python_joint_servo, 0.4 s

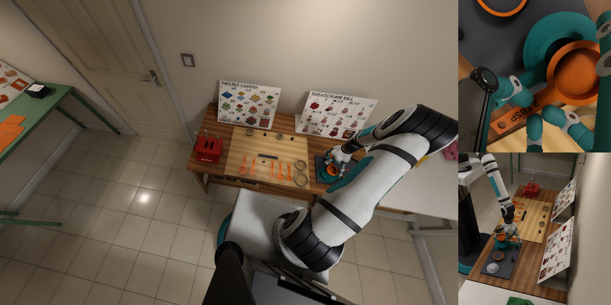R joints 27 56 90 -4 32 -122, 573 -271 105, 1 -4 -100, -13 99 -4, 16, tips 0 -16 133, 95 -31 143, 9 13 132, -9 12 131, -94 -31 143. Torso joints 886. Base. Camera 5 205 963, 45 15 -88, 31 -95 0
arm.servo_j([0.473, 0.971, 1.577, -0.063, 0.565, -2.124])
arm.gripper.move(0.016)
arm.move_thumb(0.000, -0.016, 0.133)
arm.move_index(0.095, -0.031, 0.143)
arm.move_middle(0.009, 0.013, 0.132)
arm.move_ring(-0.009, 0.012, 0.131)
arm.move_little(-0.094, -0.031, 0.143)
torso.move(0.886)
base.move(0.000, 0.000, 0.000)

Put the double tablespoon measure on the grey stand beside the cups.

arm.servo_j([0.572, 1.083, 1.302, -0.064, 0.713, -2.226])
arm.gripper.move(0.001)
arm.move_thumb(0.000, -0.012, 0.130)
arm.move_middle(0.009, 0.011, 0.132)
arm.move_ring(-0.008, 0.010, 0.130)
arm.move_little(-0.094, -0.030, 0.142)
